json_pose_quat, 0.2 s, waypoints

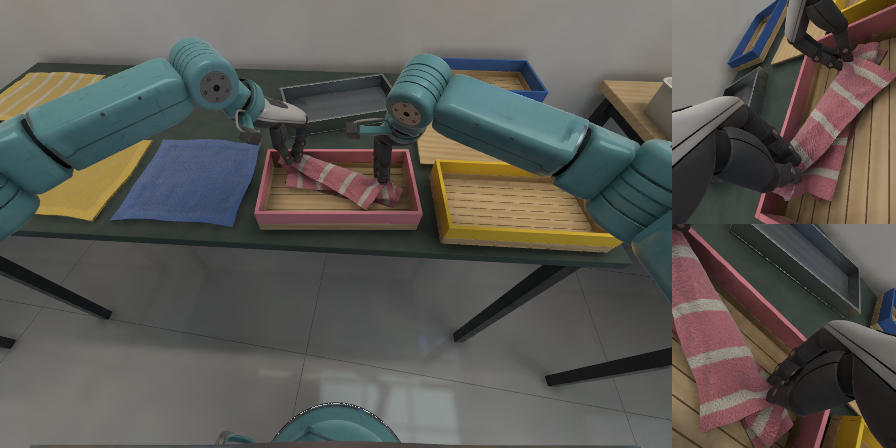R 597 -93 51, -22 0 -98, 98 0 -22, 0, tips 16 42 124, 22 56 127, 5 45 123. L 619 87 83, 0 0 -100, -71 71 0, 0, tips 14 -39 125, 22 -52 126, 4 -55 125. Base. Head 0 55. Camera 184 0 469, 57 0 -82, 0 -100 0
{"right": {"position": [0.597, -0.093, 0.051], "rotation": [0.076, -0.704, -0.702, 0.077], "gripper": 0.000, "thumb": [0.016, 0.042, 0.124], "index": [0.022, 0.056, 0.127], "middle": [0.005, 0.045, 0.123]}, "left": {"position": [0.619, 0.087, 0.083], "rotation": [0.000, 0.382, -0.924, 0.000], "gripper": 0.000, "thumb": [0.014, -0.039, 0.125], "index": [0.022, -0.052, 0.126], "middle": [0.004, -0.055, 0.125]}, "base": [0.000, 0.000, 0.000], "head": [0.001, 0.958]}

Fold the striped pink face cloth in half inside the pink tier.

{"right": {"position": [0.597, -0.092, 0.051], "rotation": [0.076, -0.704, -0.702, 0.076], "thumb": [0.017, 0.060, 0.117], "index": [0.020, 0.040, 0.120], "middle": [0.004, 0.043, 0.122]}, "left": {"thumb": [0.019, -0.072, 0.109], "index": [0.019, -0.030, 0.115], "middle": [0.004, -0.047, 0.120]}, "head": [-0.006, 0.957]}
